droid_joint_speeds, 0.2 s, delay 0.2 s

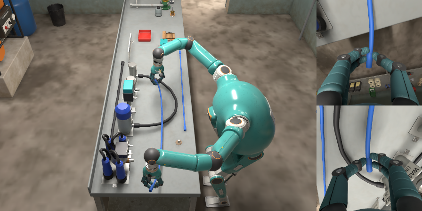R joints 123 76 -76 98 107 -98 29, 515 -243 1041, 5 0 -100, 93 37 5, 7, tips 0 -14 144, 12 8 146, -12 12 146. L joints 110 87 -67 59 94 -107 -21, 533 542 1045, 1 2 -100, -95 32 0, 7, tips 0 14 145, 12 -7 147, -12 -12 145. Torso joints 404. Base. Camera 501 1310 2357, 0 -71 -70, -100 0 0

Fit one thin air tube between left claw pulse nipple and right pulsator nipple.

[0.03, -0.14, 0.10, -0.16, 0.01, -0.11, -0.62, 1.00, 0.000, 0.000, 0.000, 0.000, 0.000, 0.000, 0.000, 0.000, 0.000, 0.08, -0.06, 0.08, 0.11, -0.01, -0.10, -0.47, 1.00, 0.000, 0.000, 0.000, 0.000, 0.000, 0.000, 0.000, 0.000, 0.000, 0.000, 0.000, 0.000, 0.00]
